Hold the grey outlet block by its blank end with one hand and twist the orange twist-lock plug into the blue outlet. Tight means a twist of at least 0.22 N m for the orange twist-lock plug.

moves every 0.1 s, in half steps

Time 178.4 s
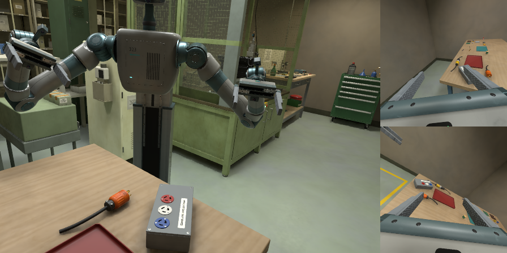C519 R394533430565531430443459429128e312575517 L556546434481527405402497518128e587588555

R500498503 L500498503500500500460
L496500498501500502460
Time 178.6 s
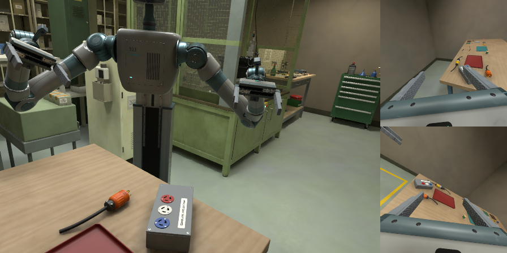C519 R394533430565531430443459429128e312575517 L556546434481527405402497518108e587588555

L494504492505500506460
L484510477513500513471
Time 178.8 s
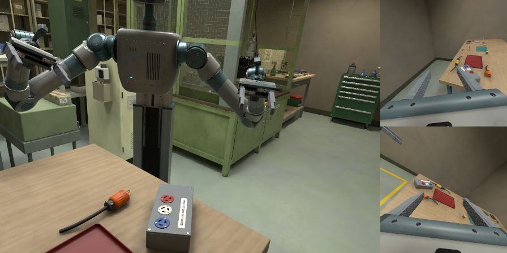C519 R394533430565531430443459429128e312575517 L555547433481528406402495518070e587587555

L472520461520502520500
L458526446528504526500
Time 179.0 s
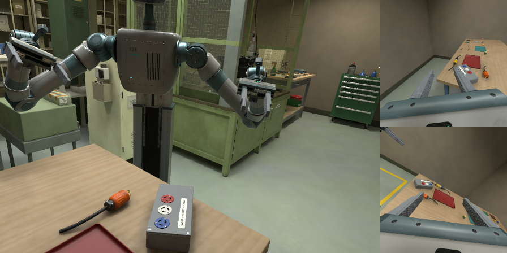C519 R394533430565531430443459429128e312575517 L553548430479532408402489518064e588586551

L445530439533506530500
L431532434538508529500
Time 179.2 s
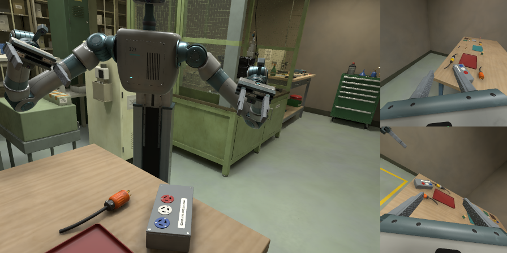C519 R394533430565531430443459429128e312575517 L549551424474539411404479519064e589584544

L419534434539512528500
L407534435540516525500
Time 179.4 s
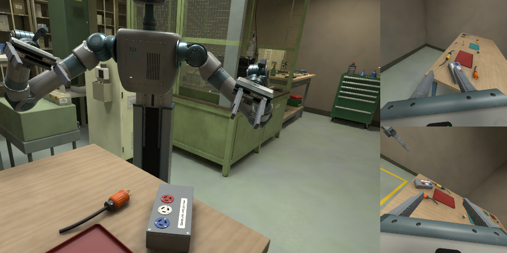C519 R394533430565531430443459429128e312575517 L542554419468546417407470519064e591580535

L397534438538520523500
L386534441539524521500
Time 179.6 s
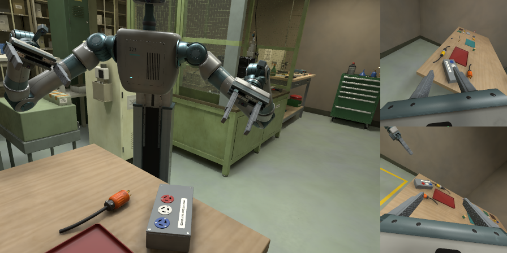C519 R394533430565531430443459429128e312575517 L534557414461552424410462520064e590577526

L376534444539528518500
L370534449538532513500
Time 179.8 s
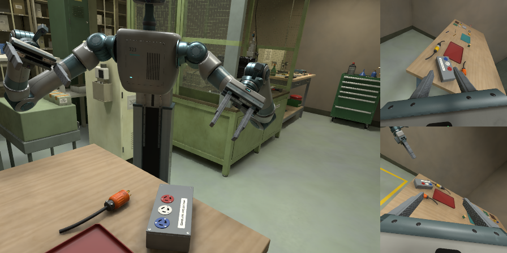C519 R394533430564531430443459429128e312575517 L525560409453558433413455522064e588575516

L363532454537534509500e425486361
L360532459536536505500e414486362
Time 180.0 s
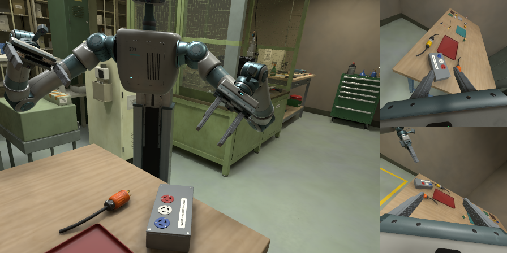C519 R394533430564531430443459429128e312575517 L517562406448562441416452524064e583573505

L356532464534538502500e403484365
L360532469533538497500e400476370
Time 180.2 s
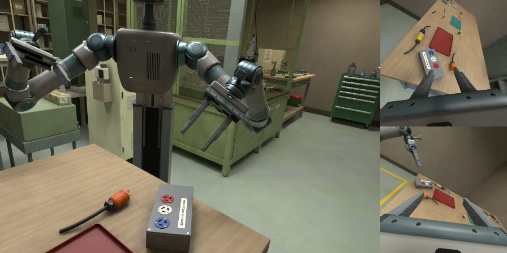C519 R394533430564531430443459429128e312575517 L503566403441568456419448529064e575572495

L365532476532538493500e395470377
L371530481530538487500
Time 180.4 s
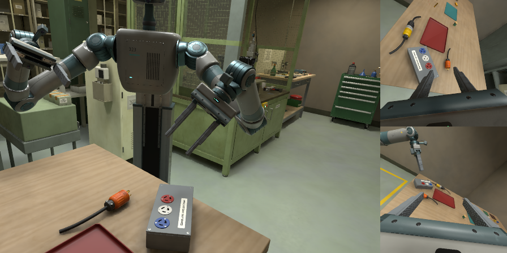C519 R394533430565531430443459429128e312575517 L492569400438572469422447532064e568570485

L378530483529538482500
L387530484527536479500
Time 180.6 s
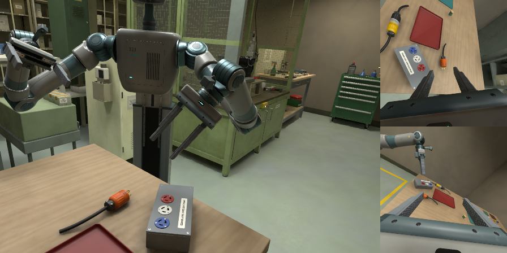C519 R394533430565531430443459429128e312575518 L485571399439576478422448535064e559567476

L395532488524536476500
L403532489522534470500e400426413
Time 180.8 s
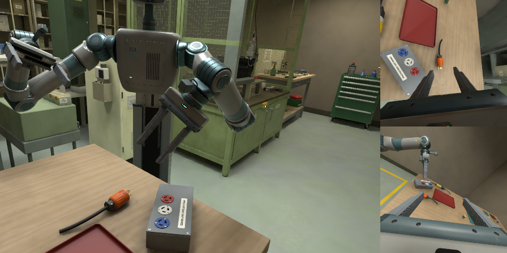C519 R394533430565531430443459429128e312575518 L474574398443582493423450540064e550563469

L413532489520532467500e402416419
L425532487519528463500e403404423
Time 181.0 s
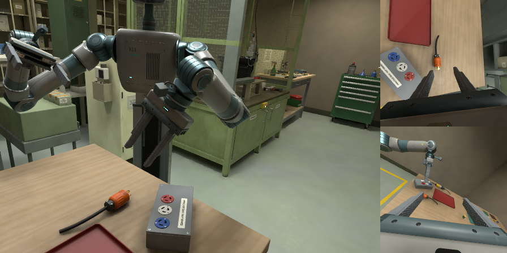C519 R394533430565531430443459429128e312575518 L467577397451587502423455545064e543557462

L436532486517526459500e397402433
L447532483514522456500e391402440
